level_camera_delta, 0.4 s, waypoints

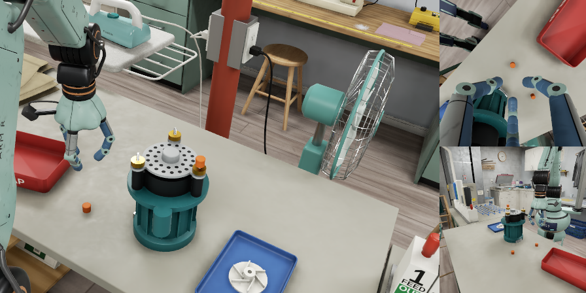R -207 576 725, 0 100 1, 15 -2 99, 40, tips 0 -28 146, 24 14 146, -24 14 147. Base. Camera 733, 8 58 81, 99 -13 0

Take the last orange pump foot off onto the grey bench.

R529414492499508500501t500500500i500500500m500500500 B500500500
